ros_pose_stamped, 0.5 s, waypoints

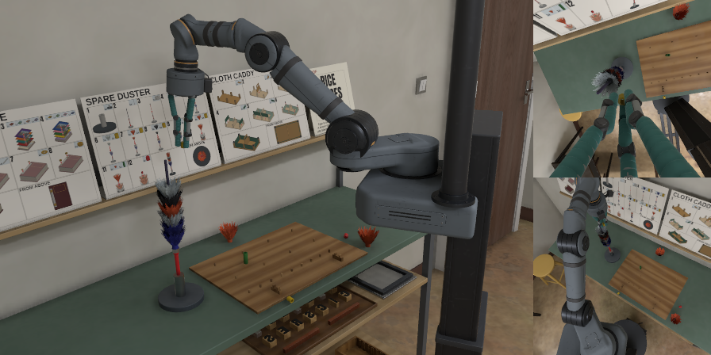R 663 99 490, 11 6 -99, 7 -100 -6, 14. Base. Camera -136 1270 888, 40 -85 -35, -91 -41 -4
pose: {position: {x: 0.6629, y: 0.0990, z: 0.4899}, orientation: {x: -0.997, y: -0.035, z: -0.057, w: 0.030}}
gripper: {position: 0.0140}
base: {forward: 0.0000, left: 0.0000, turn_left: 0.000}

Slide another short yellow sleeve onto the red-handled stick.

pose: {position: {x: 0.6872, y: 0.1447, z: 0.4942}, orientation: {x: -0.997, y: -0.045, z: -0.057, w: 0.032}}
gripper: {position: 0.0126}
base: {forward: 0.0001, left: -0.0001, turn_left: 0.000}
